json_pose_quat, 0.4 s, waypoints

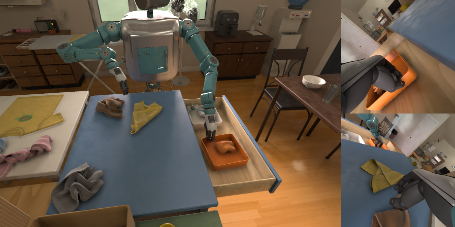R 416 -201 224, 8 4 -100, 92 38 8, 24, tips 15 27 125, 21 67 125, 4 67 125. L 697 239 43, 9 0 -100, -100 -1 -9, 0, tips 15 -38 124, 21 -51 126, 5 -52 125. Base. Camera 1348 -100 785, -76 14 -63, 18 98 1
{"right": {"position": [0.416, -0.201, 0.224], "rotation": [0.022, 0.554, 0.831, 0.036], "gripper": 0.024, "thumb": [0.015, 0.027, 0.125], "index": [0.021, 0.067, 0.125], "middle": [0.004, 0.067, 0.125]}, "left": {"position": [0.697, 0.239, 0.043], "rotation": [0.032, -0.710, 0.703, -0.029], "gripper": 0.000, "thumb": [0.015, -0.038, 0.124], "index": [0.021, -0.051, 0.126], "middle": [0.005, -0.052, 0.125]}, "base": [0.000, 0.000, 0.000]}

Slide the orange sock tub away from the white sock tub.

{"left": {"position": [0.706, 0.242, 0.044], "rotation": [0.031, -0.696, 0.717, -0.030], "thumb": [0.016, -0.052, 0.119], "index": [0.020, -0.042, 0.122], "middle": [0.005, -0.047, 0.123]}}
